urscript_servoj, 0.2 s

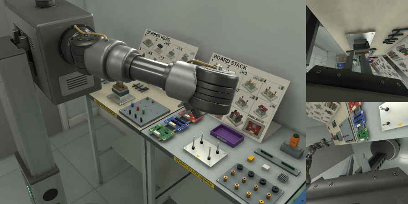R joints 95 74 -118 117 -38 24 -45, 398 -306 1107, 0 71 -71, 0 -71 -71, 22. L joints 59 66 -100 98 -29 20 15, 419 321 956, 8 -69 -72, 96 -13 23, 21. Torso joints 927. Base. Camera -270 -1026 1774, 49 68 -54, 80 -60 -1
servoj([1.6563, 1.2954, -2.0608, 2.0481, -0.6563, 0.4245, -0.7779]) # right
rq_move(203) # right
servoj([1.0309, 1.1539, -1.7405, 1.7135, -0.5003, 0.3484, 0.2658]) # left
rq_move(207) # left
set_torso([0.927])
set_base([0.000, 0.000, 0.0000])

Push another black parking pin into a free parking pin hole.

servoj([1.6563, 1.2945, -2.0607, 2.0474, -0.6564, 0.4243, -0.7774]) # right
servoj([1.0239, 1.2336, -1.7604, 1.9158, -0.4469, 0.2086, -0.0203]) # left
rq_move(198) # left
set_base([0.000, 0.000, -0.0006])
